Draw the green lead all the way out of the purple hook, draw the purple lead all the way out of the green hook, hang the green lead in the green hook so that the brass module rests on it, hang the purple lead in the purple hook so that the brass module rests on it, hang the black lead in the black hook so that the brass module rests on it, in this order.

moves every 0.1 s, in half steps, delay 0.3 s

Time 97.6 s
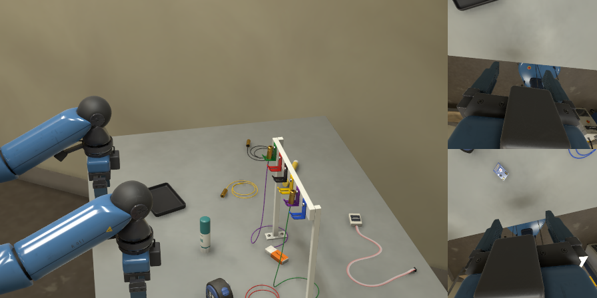C531 R461734502500600500512500401094e392691467 L431734586500600500512500401094e359699561

hold
B501502499
B505509495
B511518491
B516526486
B521534482
R504502507 B525541479
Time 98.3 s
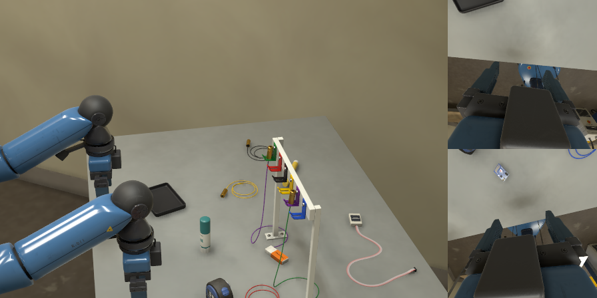C531 R463734503500600501511501401094e393691470 L434733587500600501511500401094e362699564

B529546476
B532550473
B535554471
B535555470
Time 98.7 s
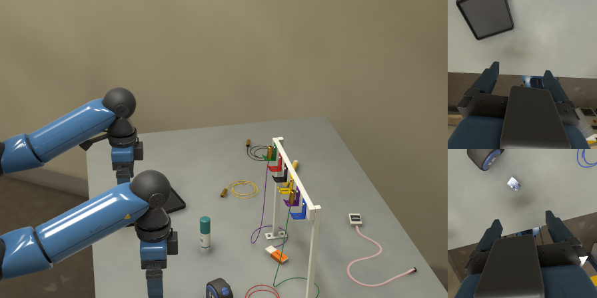C531 R472734514500600500504500400094e400691484 L448734600500600500505500400094e375699580

B536556469
B536556470
B534554471
B531550473
